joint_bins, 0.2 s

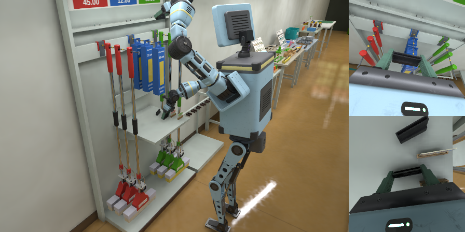R joints 72 -4 -92 42 54 -57 -125, 589 8 20, 37 3 -93, 5 -100 -1, 70. L joints 142 29 -71 76 76 -96 -138, 484 187 800, 86 -6 -50, -6 -100 0, 67. Torso joints 518. Base. Camera -477 1463 961, 49 -74 -46, -83 -56 0

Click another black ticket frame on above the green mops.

128 128 128 128 128 128 128 156 128 128 128 128 128 128 128 133 128 128 128 128
